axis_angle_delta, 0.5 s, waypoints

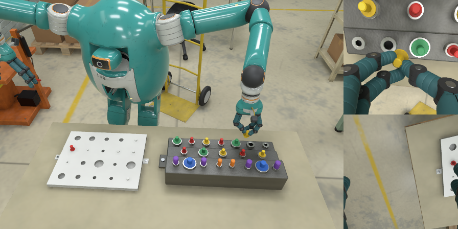R 340 -285 276, 0 0 -100, 0 100 0, 126, tips 0 -75 146, 12 74 147, -12 74 147. L 253 577 125, 4 11 -99, 17 -98 -10, 0, tips 0 7 144, 12 -13 147, -12 -1 144. Base. Camera 960 456 830, -71 -17 -69, -23 97 0

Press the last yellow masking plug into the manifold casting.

right position: 0.0 0.0 0.1; rotation: -0.51 -0.86 -0.09 0.1; index: 0.0 0.0 0.0; middle: 0.0 0.0 0.0
left position: -1.1 2.6 -0.3; rotation: 0.99 -0.13 -0.11 0.3; thumb: 0.0 -1.1 -0.6; index: 0.0 1.6 -0.7; middle: 0.0 0.3 -0.2
base: 0.0 0.0 0.0
